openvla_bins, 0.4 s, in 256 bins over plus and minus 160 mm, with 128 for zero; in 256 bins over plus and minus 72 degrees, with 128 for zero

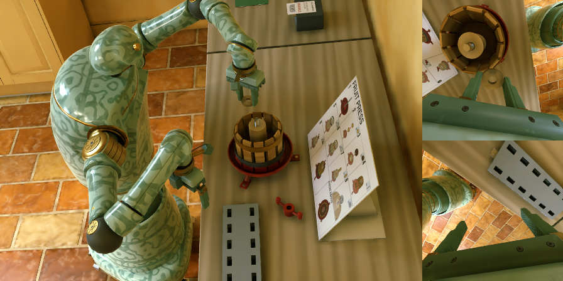R -60 151 1624, 14 66 74, 73 44 -53, 110. L 116 -131 1802, 12 66 74, -82 -35 44, 42. Base. Camera 1489, -13 -66 -74

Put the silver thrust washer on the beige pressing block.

128 128 128 128 128 128 255 142 157 89 128 128 128 75 128 128 128
